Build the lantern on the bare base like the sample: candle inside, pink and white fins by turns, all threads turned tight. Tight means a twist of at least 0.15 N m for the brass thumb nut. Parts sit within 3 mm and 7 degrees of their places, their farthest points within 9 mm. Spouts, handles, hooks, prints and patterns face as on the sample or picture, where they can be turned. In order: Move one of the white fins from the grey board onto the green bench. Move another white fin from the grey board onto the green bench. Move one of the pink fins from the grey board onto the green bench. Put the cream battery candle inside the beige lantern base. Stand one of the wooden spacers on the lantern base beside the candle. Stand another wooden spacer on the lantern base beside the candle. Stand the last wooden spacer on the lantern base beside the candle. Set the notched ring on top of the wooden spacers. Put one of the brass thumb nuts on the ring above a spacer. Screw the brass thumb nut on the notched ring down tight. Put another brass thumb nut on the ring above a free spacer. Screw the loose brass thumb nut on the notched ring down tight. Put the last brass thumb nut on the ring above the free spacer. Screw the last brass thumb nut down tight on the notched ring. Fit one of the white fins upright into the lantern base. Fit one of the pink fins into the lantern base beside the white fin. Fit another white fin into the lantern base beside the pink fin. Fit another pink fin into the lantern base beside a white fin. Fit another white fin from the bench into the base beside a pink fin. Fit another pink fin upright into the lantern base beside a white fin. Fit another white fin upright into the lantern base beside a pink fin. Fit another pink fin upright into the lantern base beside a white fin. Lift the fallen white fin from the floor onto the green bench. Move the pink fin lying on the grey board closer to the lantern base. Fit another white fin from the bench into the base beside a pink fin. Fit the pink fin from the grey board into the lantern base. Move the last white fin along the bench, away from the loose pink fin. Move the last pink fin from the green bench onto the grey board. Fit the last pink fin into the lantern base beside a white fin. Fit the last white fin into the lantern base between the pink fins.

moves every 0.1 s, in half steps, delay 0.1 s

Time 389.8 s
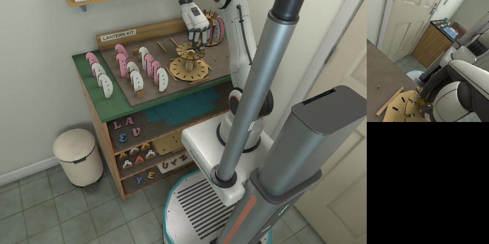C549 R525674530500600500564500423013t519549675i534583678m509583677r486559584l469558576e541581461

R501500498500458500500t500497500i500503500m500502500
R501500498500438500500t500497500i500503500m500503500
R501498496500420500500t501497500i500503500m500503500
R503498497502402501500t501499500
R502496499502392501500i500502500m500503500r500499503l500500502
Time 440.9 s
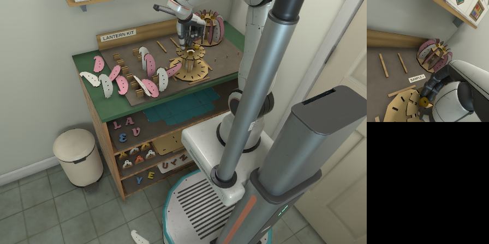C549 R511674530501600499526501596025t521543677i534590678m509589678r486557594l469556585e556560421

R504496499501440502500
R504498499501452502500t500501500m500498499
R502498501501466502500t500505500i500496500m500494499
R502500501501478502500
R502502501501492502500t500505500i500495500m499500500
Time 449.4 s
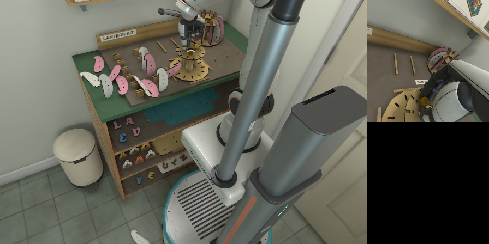C549 R511675530501600499505501600024t521544676i534589678m509589677r486557594l470555584e558560419

R504496501503464503500t500503500i500496500m500496500
R502500501501476502500
R502502501t500503500i500496500
R502502501499504502500t500503500i500495500m500501500
R502502499499518502500i500501500
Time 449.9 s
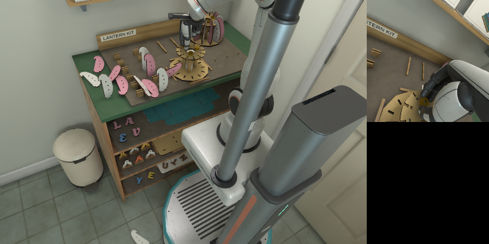C549 R511675530500600500487500599018t522547676i534585678m509586677r486557594l470555584e560559417

R501500498500530500500i499499500m500499500
R501500498500546500500t501505498i499497498m500496499r500501497l501501497
R500498500500562500500t501508497i499494498m500494498r500500496l501501496
R502498501501572498500i499494498r500500496
R500498500499580498500t500508498r500500496l501501496
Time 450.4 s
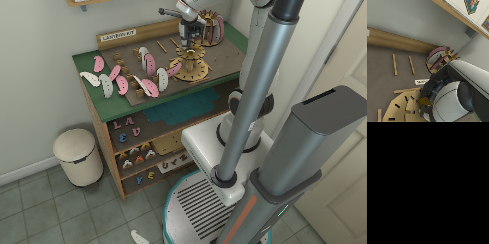C549 R511675530499600500533500594015t522549675i534585678m509585677r486557590l470556581e555560421

R500498500499592498500r500500496
R500498500499598498500r499500496l500501497
R500498500499600498500t501509498r499501496l500500497
R500500500498604499500
R500500500496608499500i499495499r500501496l500501497
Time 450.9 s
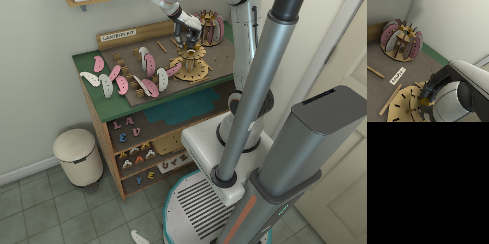C549 R511675531499600502595500531015t521549676i534584678m509585677r486558584l470557576e540569439

R501500498496612501500
R501500498496616501500
R502500499496610501500t501506499i499497499m500498500r500501499l500500499
R502500501498596501500t500501500i500499500m500499500r500500501l500500501
R502500501497576503500t500499500i500501500m500501500
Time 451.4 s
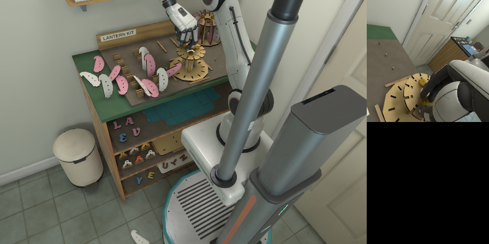C549 R511675531501600501576500436016t521548676i534584678m509585677r486558582l469558574e533585461

R501500498497542503500i500502500m500502500
Rt500499500i500503500m500503500
R501498498i500503500m500503500
Rt500499500m500501500
R502498499499494502500t500499499
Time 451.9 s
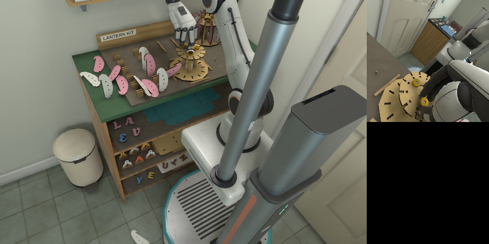C549 R511675531500600500563500423021t521546677i534588678m509588677r486558583l469558575e534588465

R501496498500480500500
R501494496500462500500
R501494496502442501500i500501500m500501500r500500502l501499501
R503498497502424501500t500499501r500499506l501497504
R502498499502408501500
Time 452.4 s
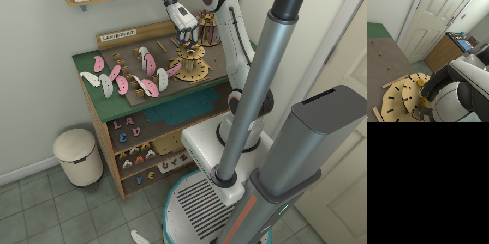C549 R511674530499600500590501455023t521545676i534589678m509588677r486558585l469557576e533581457

R502496499501398498500r500499506l501498504
R501496498502392499500m500501500
R501496498502392501500r500500503l501500502
R503496497502394501500r500500503l500500503
R503496497502396501500
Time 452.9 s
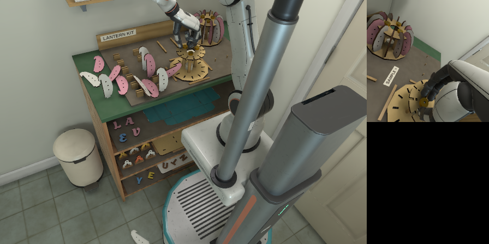C549 R511674531500600499586501550024t521544677i534589678m509589677r486557592l470555581e543566436

R503498497504400501500t501499500r500500502l500500502
R503498497503404503500l500501502
R503496497501414502500
R502496499503426503500
R502498501503434503500
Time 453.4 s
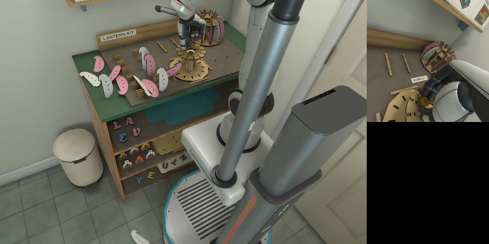C549 R511674530500600499520501598025t521543677i534589678m509589677r486557593l469556584e557560420

R504498499501446502500
R504496501501458502500t500504500i500496500m500498501
R502500501501472502500t500505500i500495500m500496501
R502502501501484502500t500505500i500495500m500496500
R502502501501500502500t500505500i500499500m500499500
